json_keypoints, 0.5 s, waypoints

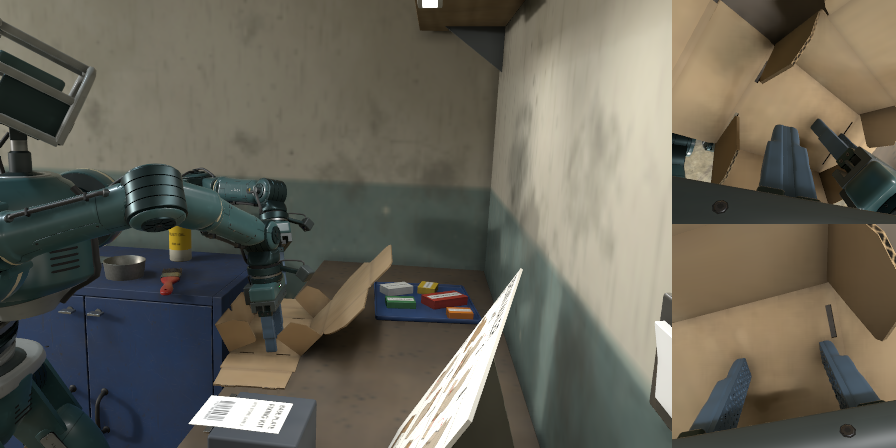R 494 30 916, 14 -1 -99, -9 -100 0, 62. L 489 181 991, 17 -44 -88, 28 -84 47, 0. Base. Camera 617 -1068 1352, -1 98 -18, 100 1 3
{"right": {"points": [476.9, 30.8, 1034.7, 497.6, 70.5, 916.0, 490.2, -11.4, 915.8]}, "left": {"points": [468.7, 233.6, 1097.0, 492.2, 172.6, 995.9, 486.6, 189.3, 986.4]}, "base": [0.0, 0.0, 0.000]}

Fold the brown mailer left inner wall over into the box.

{"right": {"points": [477.4, 29.4, 1024.9, 497.8, 69.5, 906.2, 490.4, -12.4, 905.8]}, "left": {"points": [467.0, 370.8, 1086.0, 488.8, 305.8, 987.0, 482.9, 322.9, 976.6]}}
